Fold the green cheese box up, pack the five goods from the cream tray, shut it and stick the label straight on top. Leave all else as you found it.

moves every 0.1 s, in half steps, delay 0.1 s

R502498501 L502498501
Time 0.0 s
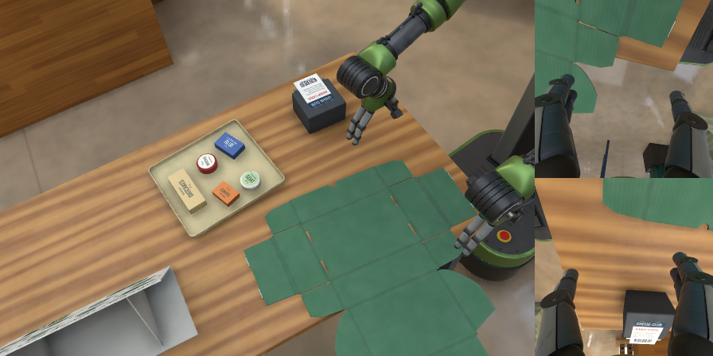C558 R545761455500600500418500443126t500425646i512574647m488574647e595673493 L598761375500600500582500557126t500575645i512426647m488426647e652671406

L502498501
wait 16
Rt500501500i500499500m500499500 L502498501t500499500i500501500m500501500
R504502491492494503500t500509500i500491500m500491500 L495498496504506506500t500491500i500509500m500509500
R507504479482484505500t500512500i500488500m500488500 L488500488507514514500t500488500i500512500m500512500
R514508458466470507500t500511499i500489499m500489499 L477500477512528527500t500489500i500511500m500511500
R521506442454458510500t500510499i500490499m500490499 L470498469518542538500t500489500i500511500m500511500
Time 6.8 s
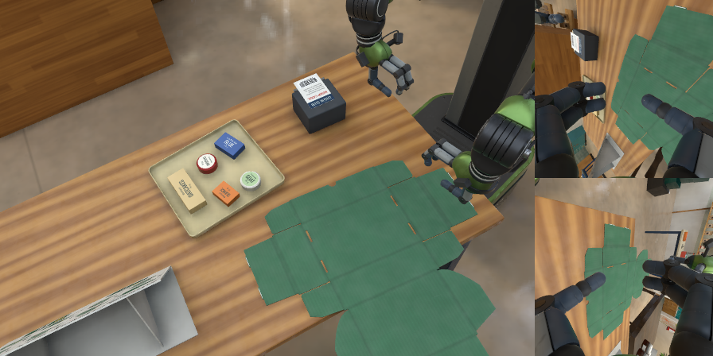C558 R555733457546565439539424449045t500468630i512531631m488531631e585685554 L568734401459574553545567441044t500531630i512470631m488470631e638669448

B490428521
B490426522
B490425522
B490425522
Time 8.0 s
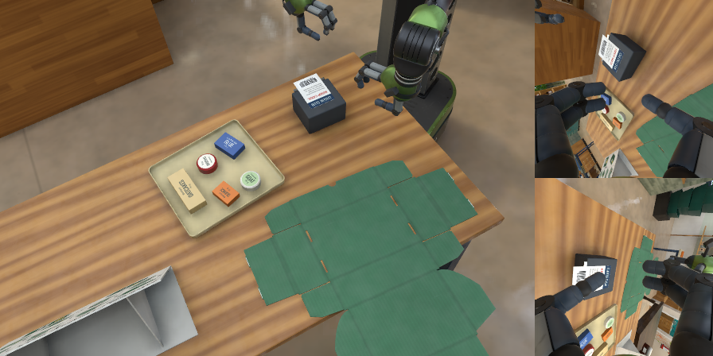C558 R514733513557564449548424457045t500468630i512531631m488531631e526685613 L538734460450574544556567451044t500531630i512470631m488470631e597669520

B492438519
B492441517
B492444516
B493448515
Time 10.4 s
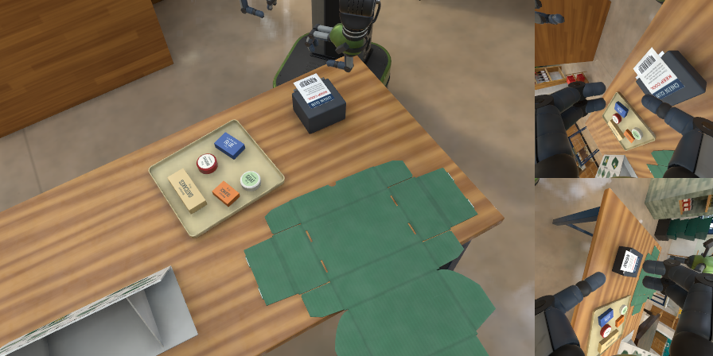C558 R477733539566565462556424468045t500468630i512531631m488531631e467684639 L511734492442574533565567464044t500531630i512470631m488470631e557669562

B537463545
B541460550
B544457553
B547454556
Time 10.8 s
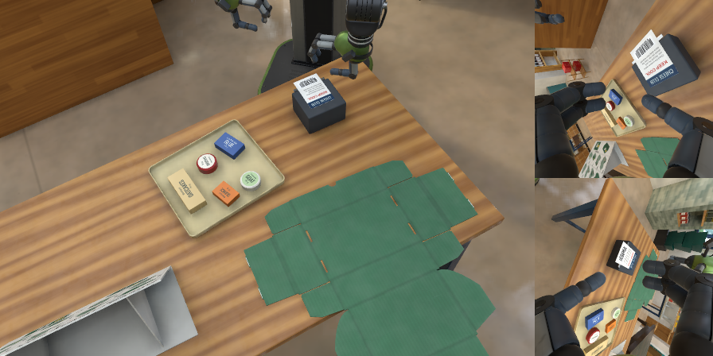C558 R473733525571565471560424476045t500468630i512531631m488531631e450684623 L513734483438574525569567472044t500531630i512470631m488470631e549669558

B550452559
B552450562
B553449563
B553449564
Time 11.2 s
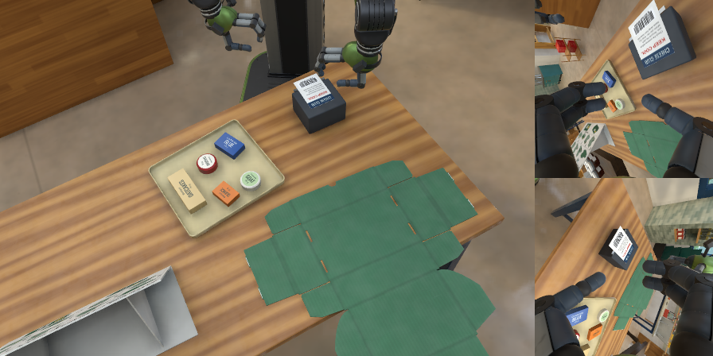C558 R469733505575565484563424486045t500468630i512531631m488531631e431684598 L516734471434574514573567484044t500531630i512470631m488470631e539669551

B553449564
B553449563
B553449562
B552451561
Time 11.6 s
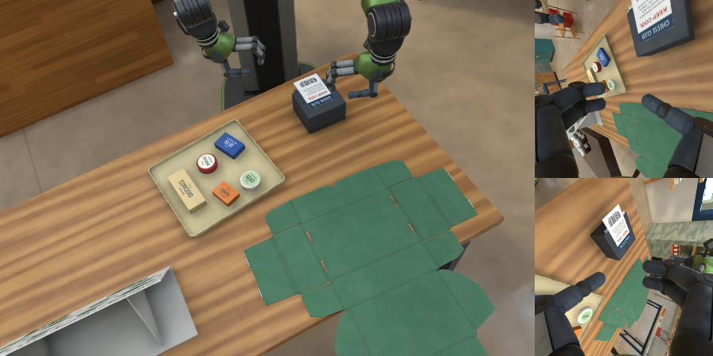C558 R470733484576564498564424498045t500468630i512531631m488531631e414685568 L522734459433574501574567498044t500531630i512470631m488470631e530669542

B550452559
B547454556
B544457553
B541460550
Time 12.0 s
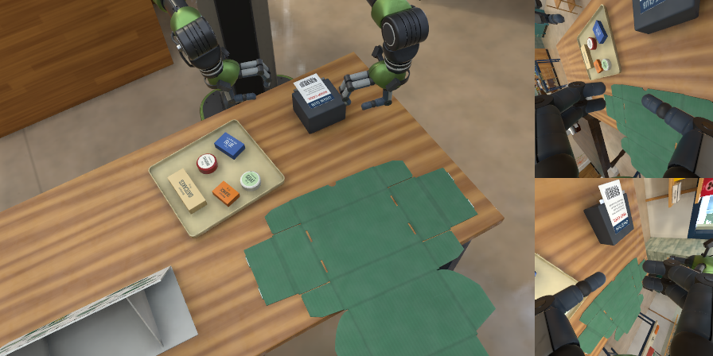C558 R474733464576564512564424509045t500468630i512531631m488531631e405685537 L530734448434574490573567511044t500531630i512470631m488470631e522669532

B537463545
B533467540
B529471535
B524475530
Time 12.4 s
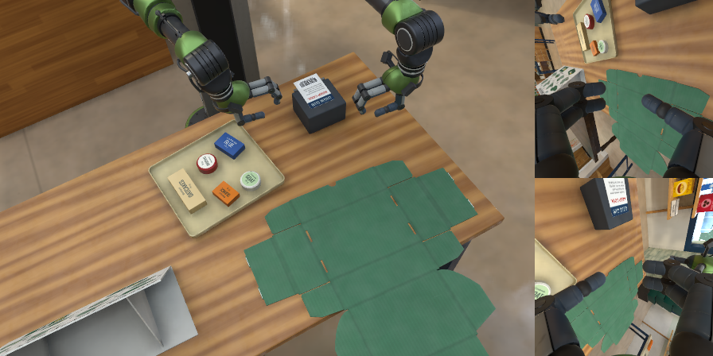C558 R480733450573564522562424518045t500468630i512531631m488531631e401685513 L537734442436574481571567521044t500531630i512470631m488470631e518669524

B519480525
B515485519
B510490512
B504495506
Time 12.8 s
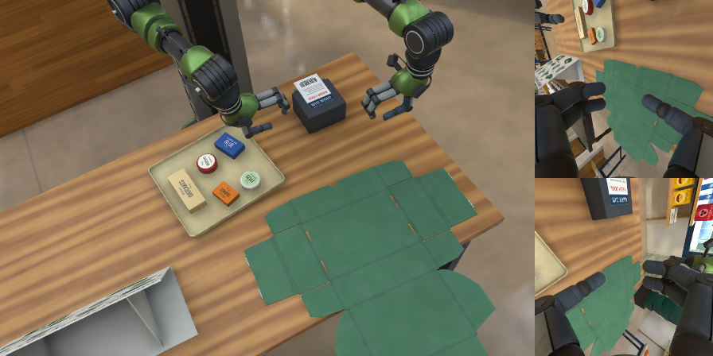C558 R484733442571564527560423523045t500468630i512531631m488531631e401685499 L542734439437574476569567527044t500531630i512470631m488470631e517670519

hold
hold
hold
hold
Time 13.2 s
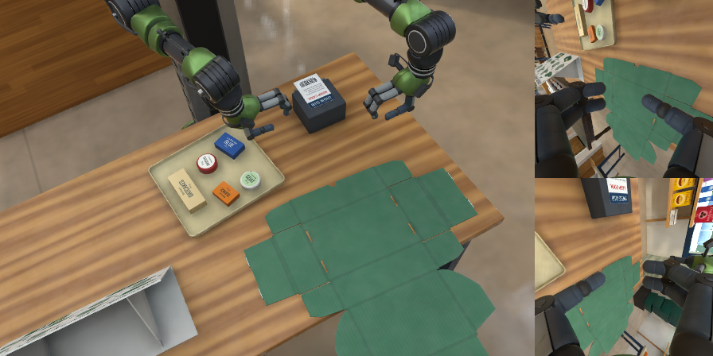C558 R485733442571565528560424524045t500468630i512531631m488531631e401685498 L543734439438574475569567527044t500531630i512470631m488470631e516670519

hold
hold
hold
hold
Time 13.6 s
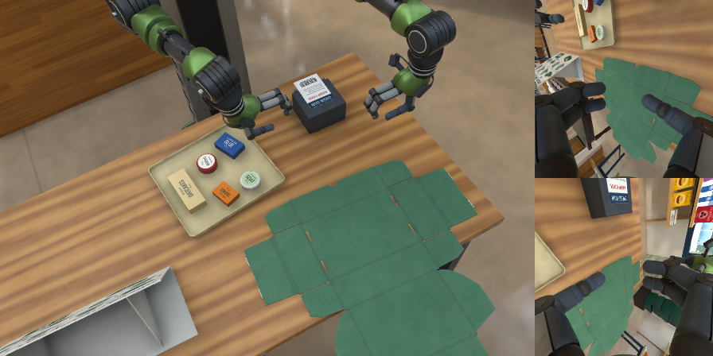C558 R485733442571565528560424523045t500468630i512531631m488531631e401685497 L543734439438574475569567527044t500531630i512470631m488470631e517669519

hold
hold
hold
hold
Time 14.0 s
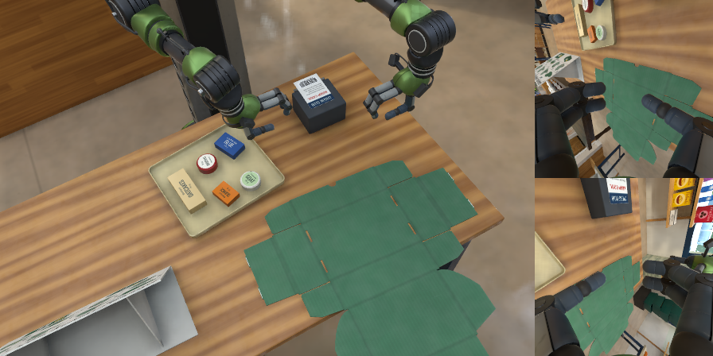C558 R485733442571565528560424524045t500468630i512531631m488531631e401685497 L543734439438574475569567527044t500531630i512470631m488470631e517669519

B501500500
B508501500
B519503501
B530504501
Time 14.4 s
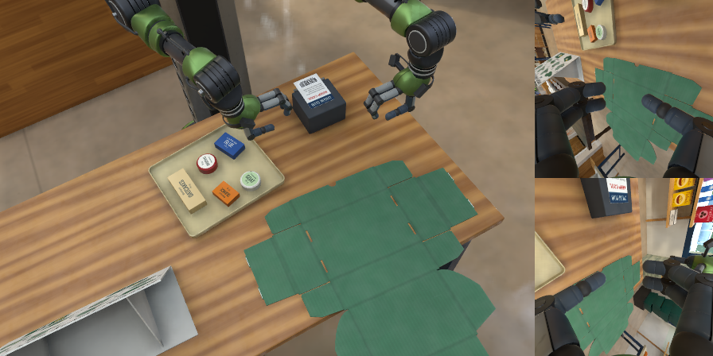C558 R485733441571564528560424524045t500468630i512531631m488531631e401685496 L543733438438574475569567527044t500531630i512470631m488470631e517669518

B539505501
B545506501
B547507502
B544506502
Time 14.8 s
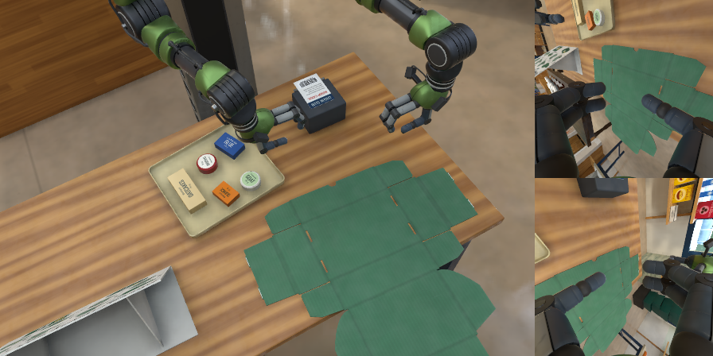C558 R494733428571564528560424524045t500468630i512531631m488531631e410684483 L552734425438574475569567527044t500531630i512470631m488470631e526669505

B539505501
B531504501
B520503501
B508501501
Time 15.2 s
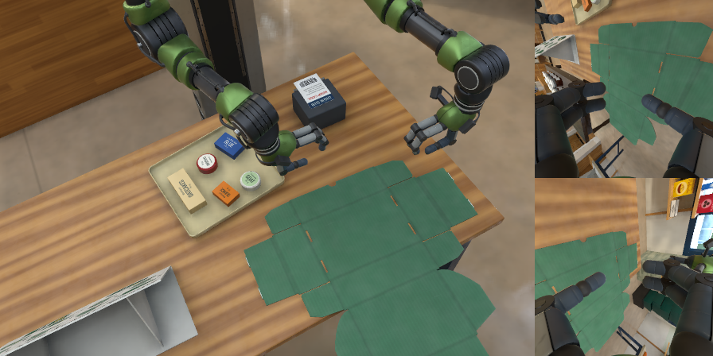C558 R505734414571565529560424524045t500468630i512531631m488531631e420685470 L563734411438574475569567528044t500531630i512470631m488470631e535670492

hold
B501500500
B502501500
B503501500
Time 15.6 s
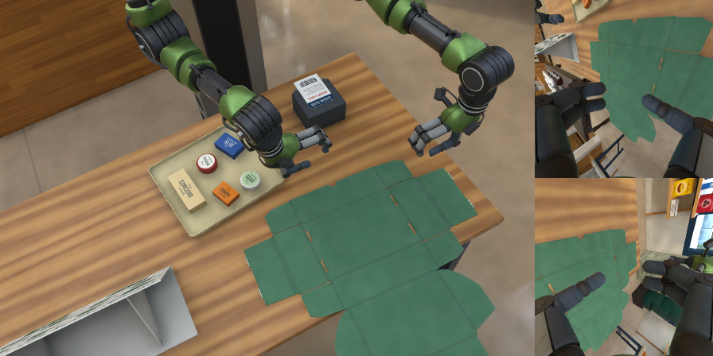C558 R505733413571565529560424524045t500468630i512531631m488531631e421685468 L564733411438574475569567528044t500531630i512470631m488470631e537670490

B504501500
B506501500
B507501500
B507500500
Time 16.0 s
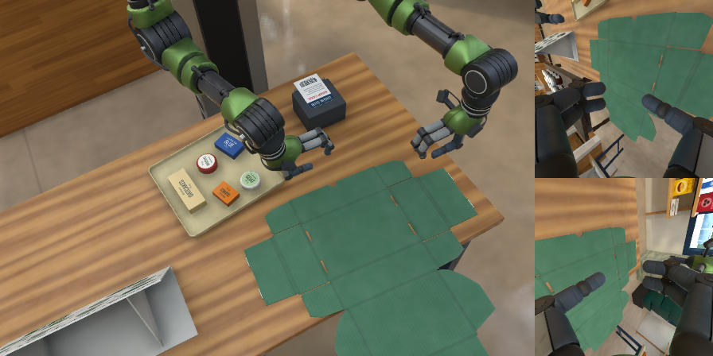C558 R507733411571565529560424524045t500468630i512531631m488531631e423684466 L565734409438574475569567528044t500531630i512470631m488470631e538669488

B507500500
B508501500
B509502500
B509502501
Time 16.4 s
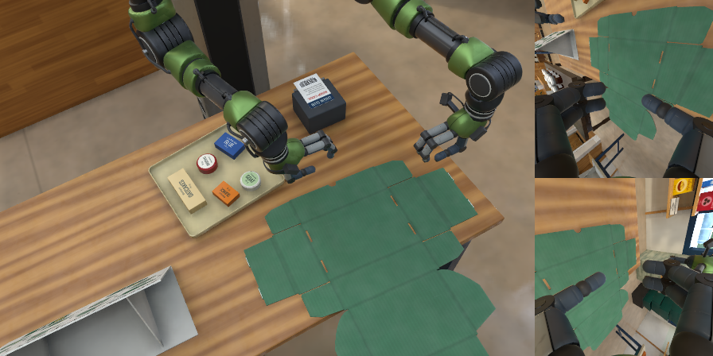C558 R508733409571564529560424524045t500468630i512531631m488531631e424685464 L567734406438574475569567528044t500531630i512470631m488470631e540669486

B509501501
B510501500
B511501500
B511502500
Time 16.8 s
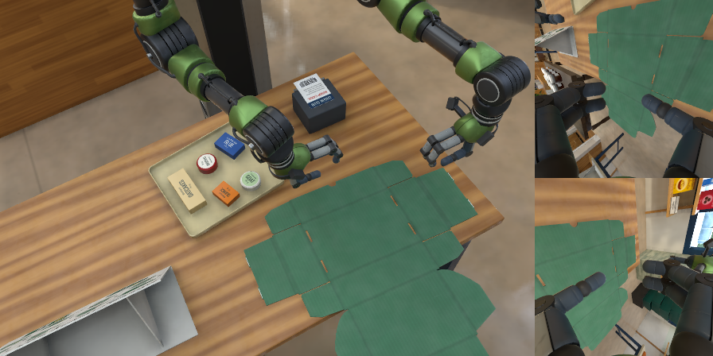C558 R511733405571565529560424524045t500468630i512531631m488531631e427685460 L570734403438574475569567528044t500531630i512470631m488470631e542669483

B511502501
B511501500
B511501500
B511502500
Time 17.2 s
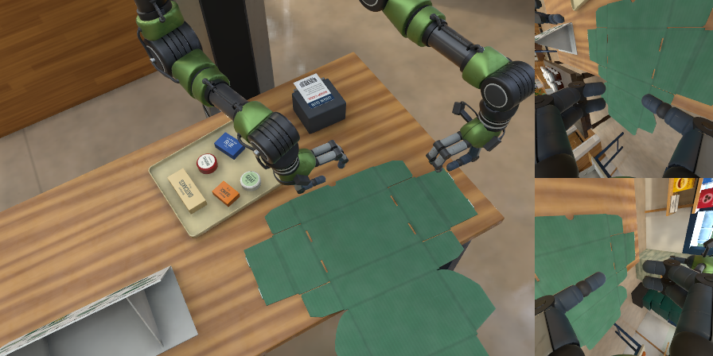C558 R514733402571565529560424524045t500468630i512531631m488531631e429685456 L572734399438574475569567528044t500531630i512470631m488470631e545669479

B511502501
B510501501
B510501501
B510501500
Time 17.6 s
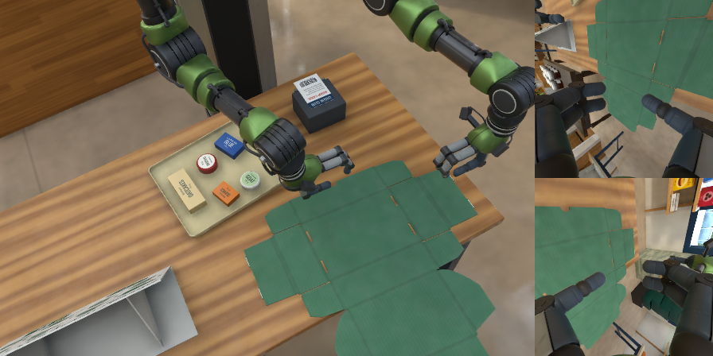C558 R517733398571565529560424524045t500468630i512531631m488531631e432685453 L575734396438574475569567528044t500531630i512470631m488470631e548669475

B509501500
B508501500
B508501500
B508501500
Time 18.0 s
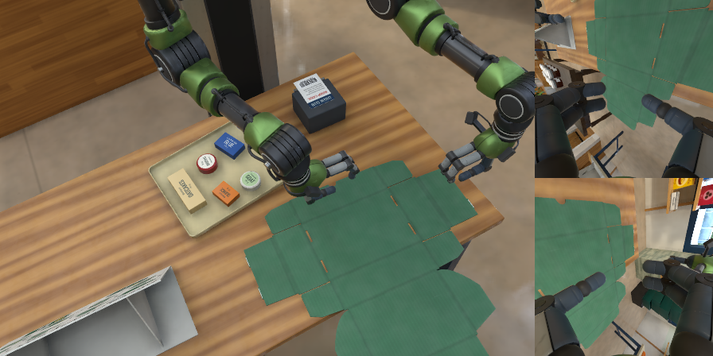C558 R519733395571565529560424524045t500468630i512531631m488531631e434685449 L577734392438574475569567528044t500531630i512470631m488470631e550669472

B507501500
B506501500
B505501501
B504501501
